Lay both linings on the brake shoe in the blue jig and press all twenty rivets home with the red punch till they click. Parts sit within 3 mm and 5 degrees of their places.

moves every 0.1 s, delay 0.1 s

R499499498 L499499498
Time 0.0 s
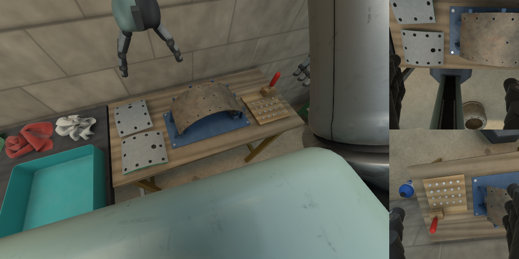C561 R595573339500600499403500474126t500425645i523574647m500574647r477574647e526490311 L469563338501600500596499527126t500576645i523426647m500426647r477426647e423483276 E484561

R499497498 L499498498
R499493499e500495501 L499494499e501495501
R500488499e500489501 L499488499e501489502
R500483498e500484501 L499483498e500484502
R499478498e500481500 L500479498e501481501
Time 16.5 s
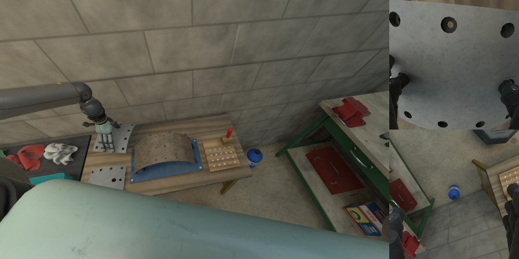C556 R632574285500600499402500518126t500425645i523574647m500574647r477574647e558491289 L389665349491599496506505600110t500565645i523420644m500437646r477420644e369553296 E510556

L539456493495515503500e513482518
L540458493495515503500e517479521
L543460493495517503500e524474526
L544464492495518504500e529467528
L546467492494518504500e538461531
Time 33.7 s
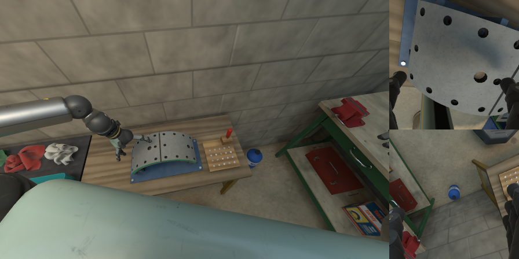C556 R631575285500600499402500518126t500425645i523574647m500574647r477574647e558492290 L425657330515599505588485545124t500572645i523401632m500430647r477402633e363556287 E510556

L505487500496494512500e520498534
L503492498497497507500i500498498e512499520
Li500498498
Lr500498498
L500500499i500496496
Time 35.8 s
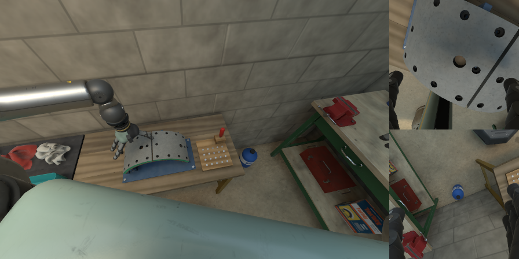C556 R633575285500600499402500519126t500425645i523574647m500574647r477574647e564492289 L428652330500600500585500552126t500576645i523398629m500426646r477399631e374555297 E510556

B502460495
B501476497
hold
hold
hold
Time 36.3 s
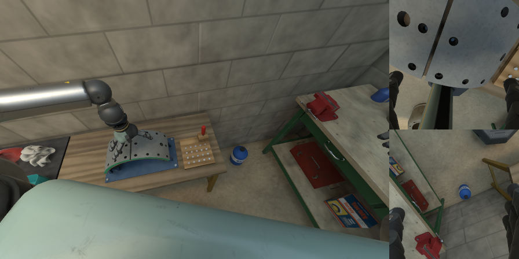C556 R630575285499600500402499518126t500425645i523574647m500574647r477574647e554491290 L425652330500600500585501552126t500576645i523398629m500426647r477399631e365555296 E510556

hold
hold
hold
hold
hold
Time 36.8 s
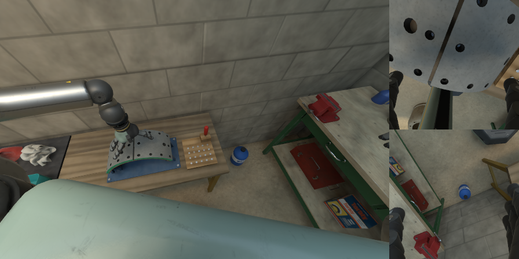C556 R632575285499600499402499518126t500425645i523574647m500574647r477574647e558491289 L427652330500600500585500552126t500576645i523398629m500426647r477399631e368555296 E510556

hold
hold
L506500499500493500500t500497500m500503500r500498498
L517500498500484500500t500493500m500506500
L526502497500477501500t500491500m500509500
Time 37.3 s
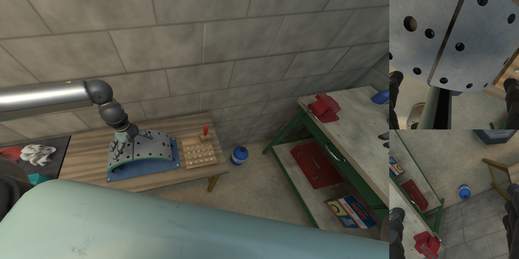C556 R632574285500600499402500518126t500425645i523574647m500574647r477574647e559491290 L429653330500600500581500558126t500574645i523398629m500428647r477399631e371556298 E510556

L531506496500471501500t500490500m500510500r500498498
L532510495500468500500t500490500m500510500
L531514496500467500500t500491500m500510500e525505526
L531517496500467500500t500493500m500511500e527503527
L531519497500467500500t500494500m500511500e529508525
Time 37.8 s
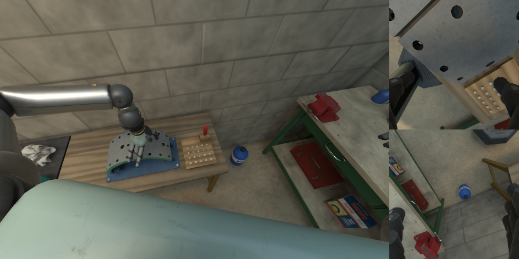C556 R631575285500600499402500518126t500425645i523574647m500574647r477574647e558491289 L445658328500600500538500593099t500560645i523398629m500443647r477400631e382559311 E510556

L531522496500467500500t500494499m500511499
L532524496500468500500t500493499m500511494
L532525497500468500500t500492500m500511490
L532526497500467500500t500492500m500511487
L532527496500467500500t500491496m500510489
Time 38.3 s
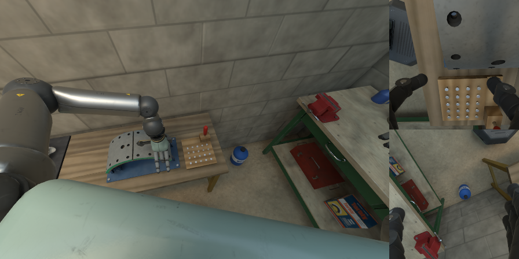C556 R631575285500600499402500518126t500425645i523574647m500574647r477574647e558491289 L462671327500600499477501597071t500551645i523398629m500462639r477400631e398570321 E510556

L532528496501468500500t500491493m500510493
L532528496501467500500t500491490m500510497
L532527496500467500500t500491488m500510499e532525504
L531526497500468500500t500491490m500505500e532524502
L530524497501469499500t500491493m500505500e530522500
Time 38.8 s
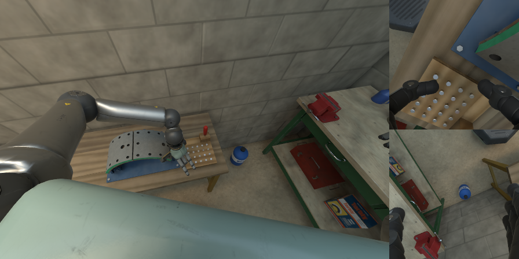C556 R631575285500600499402500518126t500425645i523574647m500574647r477574647e558491289 L479687325500600499425500566041t500536633i523398629m500477630r477400631e416584323 E510556

L526522497501473499500t500492497e525520498
L521519497500478500500t500493500
L512518499500487500500t500494501
L504516500t500494501
L499510499
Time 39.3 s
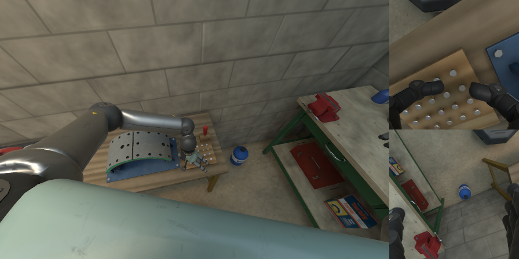C556 R631575285499600499402500518126t500425645i523574647m500574647r477574647e557491289 L490698324500600499406500533027t500525629i523398629m500481630r477400631e425593322 E510556

Lt500496500
Lt500497498i500501501m500507497r500499499
Lt500500499i500499500m500501500r500497498
Lt500499499m500502499
Lt500499501m500497502
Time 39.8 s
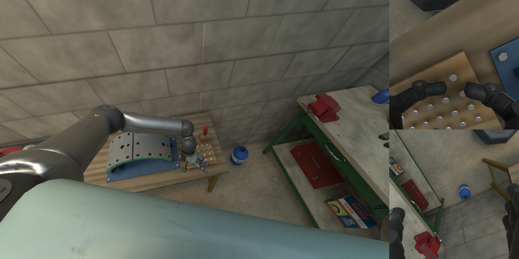C556 R631575285499600499402500518126t500425645i523574647m500574647r477574647e558491289 L490700324500600500406500533019t500521628i523397629m500484629r477399631e425593322 E510556

hold
Lm500498501
hold
hold
L501506501
L502513502
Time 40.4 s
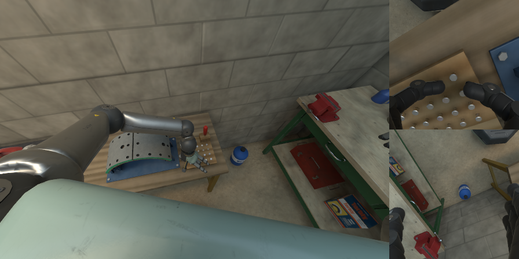C556 R631575285499600499402500518126t500425645i523574647m500574647r477574647e558491289 L490701325500600500406500533021t500520629i523398630m500482631r477397629e426594321 E510556

L502516502500499499500
L502514502501499499500
L500508501
L500503500
hold
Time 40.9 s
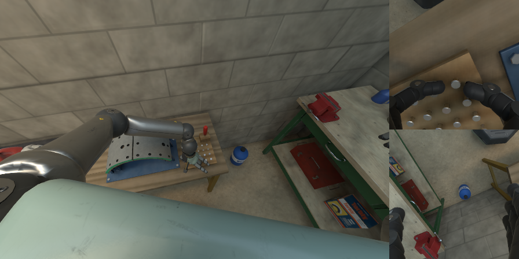C556 R631575285499600499402500518126t500425645i523574647m500574647r477574647e557491289 L491707326501600500405500532021t500520629i523398630m500482631r477397629e428597320 E510556

hold
L499499498t500498500m500502500
L498500498t500495500m500505500
Lt500495500
Lt500496500m500505500
Lt500496500m500505500
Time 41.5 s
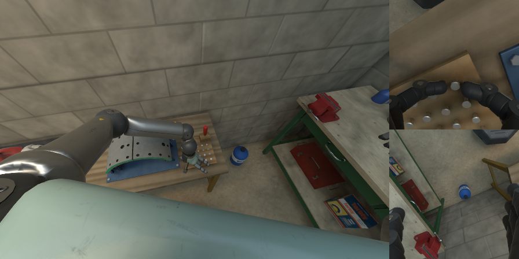C556 R631575285499600499402500518126t500425645i523574647m500574647r477574647e557491289 L491708325501600500405501533013t500516629i523398630m500486631r477397629e427597320 E510556

Lm500505500
Lt500496499m500505500
Lt500500499m500501499
L500499499t500498498i500501500m500504497r500503502
L499498499t500498498i500504503m500505497r500506505
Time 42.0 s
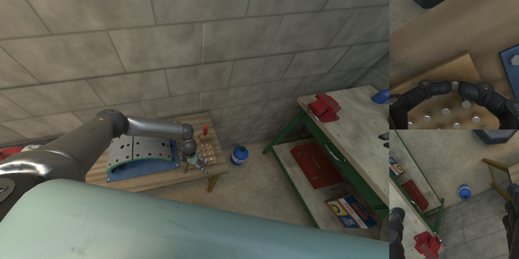C556 R631575285499600499402500518126t500425645i523574647m500574647r477574647e557491289 L491707325501600500405501532006t500514629i523398630m500490631r477398629e427597320 E510556

L499496499t500497498i500505504r500506505
L499492499i500503503r500506505
L498482499t500496498i500502502m500506497r500506505
L494470499i500502502r500507505
L481459497500498500500i500504503r500507504
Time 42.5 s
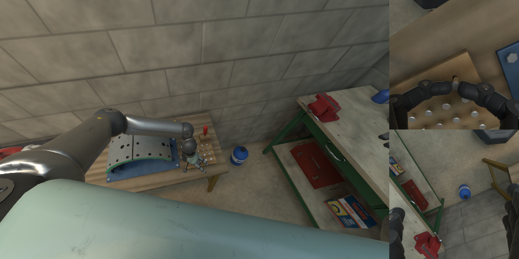C556 R631575285499600499402500518126t500425645i523574647m500574647r477574647e557491289 L490702325501600500405501533006t500513629i523406637m500490630r477406636e424593321 E510556

L468453495499496499500r500507504e462473503
L460452495499496498500r500507504
L456453495499496498500i500502501r500507504
L453456494500495499500r500507504e450468488
L451459494500495499500e450463484
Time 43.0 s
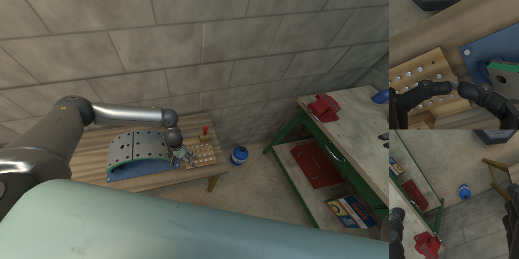C556 R631575285499600499402499518126t500425645i523574647m500574647r477574647e558491289 L472677324504600500404504526005t500513629i523411640m500490631r477417643e399578319 E510556

L449463494499495498500i500503502m500507496r500504502e448464475
L447467493499494497500
L444471493499494497500
L441476493500494498500
L440482493500494498500
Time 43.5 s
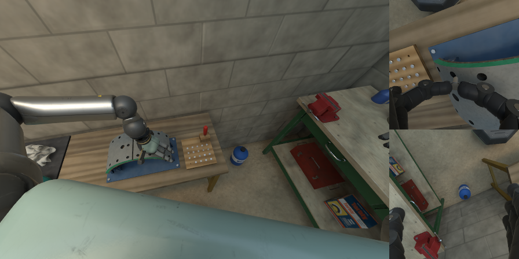C556 R631575285499600499402499518126t500425645i523574647m500574647r477574647e558491289 L443659321508600501402508516005t500513629i523414642m500490631r477422645e370562297 E510556

L441487493500494497500i500499499
L447493494500494497500
L456499495500495498500i500500499
L474507497i500502501
L491513499500499500500i500504502
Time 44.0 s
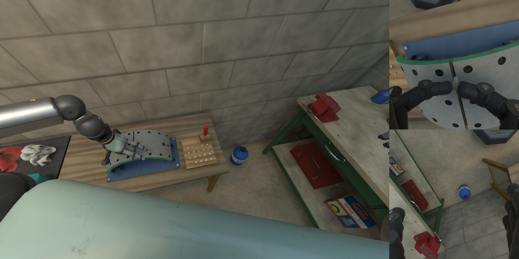C556 R632575285500600499402500518126t500425645i523574647m500574647r477574647e558491290 L415655319512599502401512506005t500513629i523415642m500490631r477422645e357554272 E510556

L499510499i500505503
hold
L501499499
hold
hold
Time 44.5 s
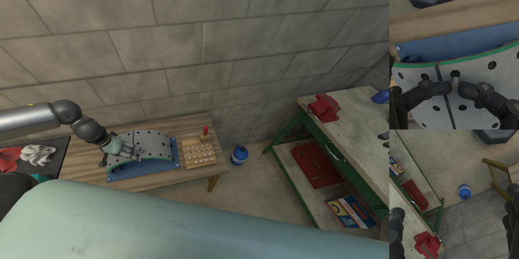C556 R631575285500600499402500518126t500425645i523574647m500574647r477574647e558491289 L414658318512599502401512505005t500513629i523420645m500490631r477422645e357555272 E510556

hold
hold
L502499499
L502499499
hold
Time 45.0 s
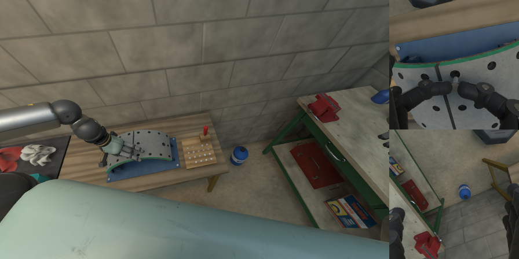C556 R631575285500600499402500518126t500425645i523574647m500574647r477574647e558491290 L414658318512599502401512505005t500513629i523420645m500490631r477422645e357555272 E510556

hold
hold
L501501498
L501504498
L501505499
L501505499
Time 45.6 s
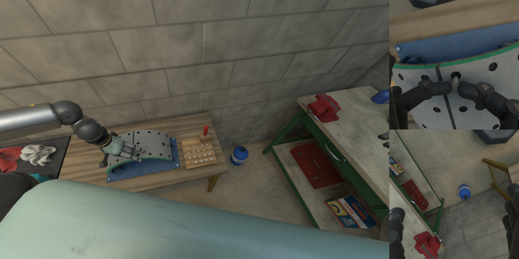C556 R631575285500600499402500518126t500425645i523574647m500574647r477574647e558491290 L415659318512599502401512505005t500513629i523420645m500490631r477422645e357555273 E510556

L501505498
L501505498
L502504498
L502503499
L501504499
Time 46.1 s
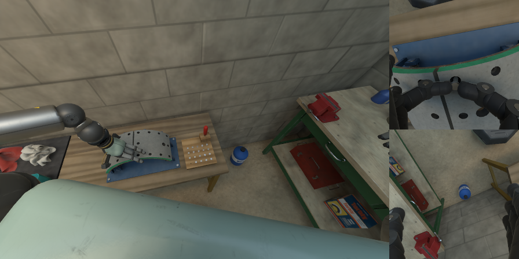C556 R631575285500600499402500518126t500425645i523574647m500574647r477574647e558491290 L415662318512599502401512505005t500513629i523420645m500490631r477422645e358556274 E510556

L501504499
L501504499
L501504499
L501503499t500497499i500500499
L501501499
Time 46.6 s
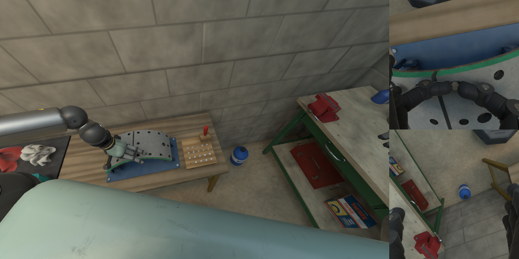C556 R631575285500600499402500518126t500425645i523574647m500574647r477574647e558491290 L415665318512599502401512505005t500513629i523420645m500490630r477422645e358557275 E510556

L501499499i500501500
Li500502501
hold
hold
hold
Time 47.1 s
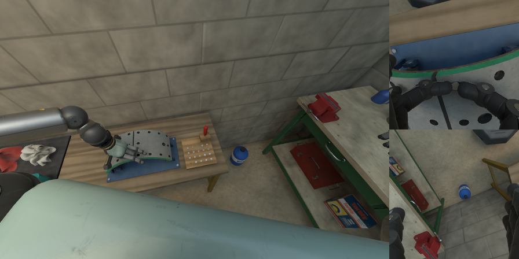C556 R631575285500600499402500518126t500425645i523574647m500574647r477574647e558491290 L415665318512599502401512505005t500513629i523422645m500490630r477422645e358557275 E510556

hold
Lt500498500m500504498
L501500499t500499500m500501500
Lt500501500m500499500
hold
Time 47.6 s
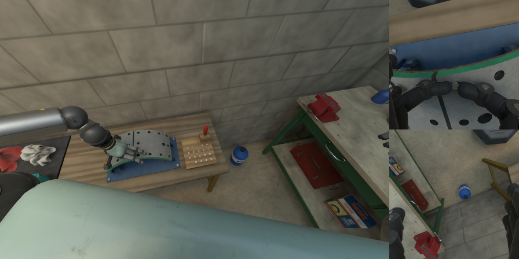C556 R631575285500600499402500518126t500425645i523574647m500574647r477574647e558491290 L415665318512599502401512505006t500513629i523422645m500490631r477422645e358557275 E510556

Lt500502500m500498500
L501500499t500503500m500498500
Lt500506500m500495500
Lt500509501i500488494m500491500r500488494
Lt500509501i500484491m500490500r500486492
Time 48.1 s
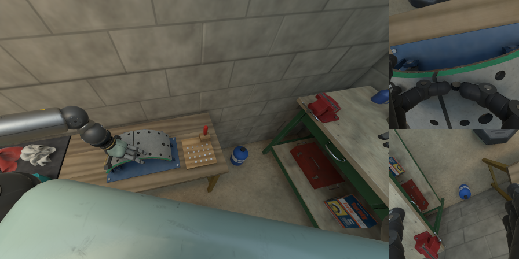C556 R631575285500600499402500518126t500425645i523574647m500574647r477574647e558491290 L415665318512599502401512505015t500518628i523420644m500485630r477419644e358557275 E510556

Lt500508501i500481488m500494500r500486492
Lm500499500r500489492
Li500491493r500490492
Li500495495r500492493
L501500499i500496497
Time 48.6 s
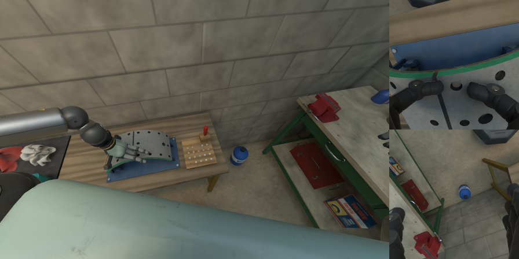C556 R631575285500600499402500518126t500425645i523574647m500574647r477574647e558491290 L415665318512599502401512505026t500524628i523400631m500481630r477401632e358557275 E510556

Lt500500502
hold
Lt500499501
Lt500497500i500502502m500504499r500502502
L501499499t500496499i500506505m500506498r500505504
L501497498t500496499i500506505r500506505
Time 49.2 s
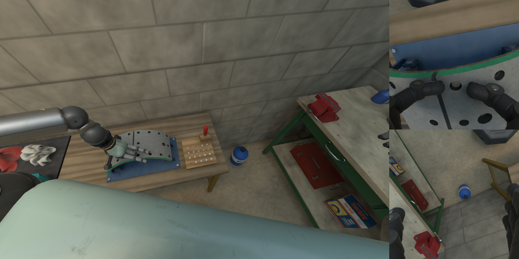C556 R631575285500600499402500518126t500425645i523574647m500574647r477574647e558491290 L415665318512599502401512505021t500522628i523399631m500484629r477400631e358557275 E510556

L503490499t500496499i500506505m500504499r500506505
L508481501500502500500t500499501i500495496m500496502r500495496
L522481503500505501500r500494495
L544490508500508503500
L559500512500510504500
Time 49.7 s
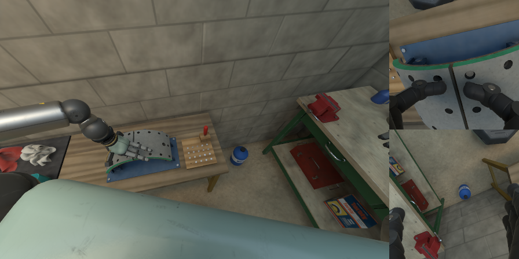C556 R632575285500600500402500518126t500425645i523574647m500574647r477574647e559491290 L425659321511599501401511512020t500520629i523398630m500482630r477398630e362559283 E510556

L565506513500512504500
L563512513500512503500e549520562
L560519512501511503500
L558525510501511503500
L554532508501510503500
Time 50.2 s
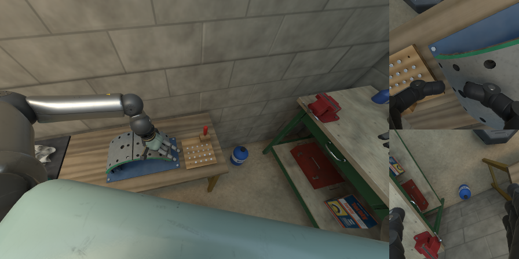C556 R631575285500600499402500518126t500425645i523574647m500574647r477574647e558491289 L458667327505600500406505533021t500520629i523398630m500482631r477398629e388571313 E510556

L551538510501509502500
L546543509501509502500
L543547509501508501500e554526514
L539549508501507501500
L532546507501506501500
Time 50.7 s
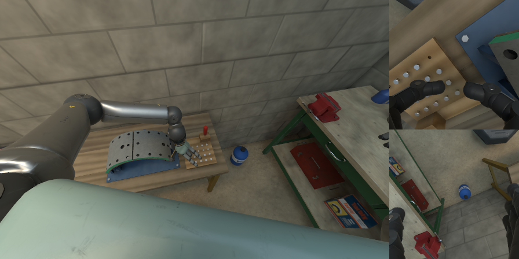C556 R631575285500600499402500518126t500425645i523574647m500574647r477574647e557491289 L483692332501600499412501547021t500520629i523398630m500482631r477398629e418586323 E510556

L522538504501505500500
L512527503
L504521500501501500500
L500514499
L500506500
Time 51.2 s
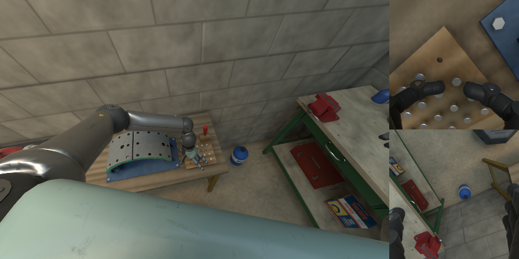C556 R631575285499600499402500518126t500425645i523574647m500574647r477574647e557491289 L490707334500600500414500552021t500520629i523398630m500482631r477398629e429594322 E510556

hold
hold
hold
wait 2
L497499499
hold
